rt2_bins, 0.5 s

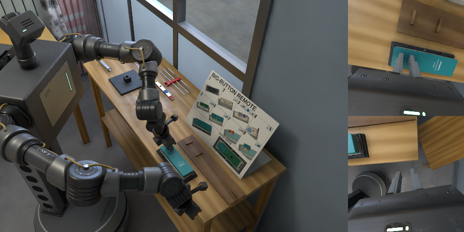R 709 -238 80, 20 28 -94, 81 -59 0, 24. L 561 56 57, 21 21 -96, 71 -70 0, 16. Base. Camera 766 -790 1133, -15 69 -71, 98 21 0

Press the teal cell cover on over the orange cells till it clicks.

0 128 128 128 128 128 128 199 127 135 138 128 128 128 219 128 128 128
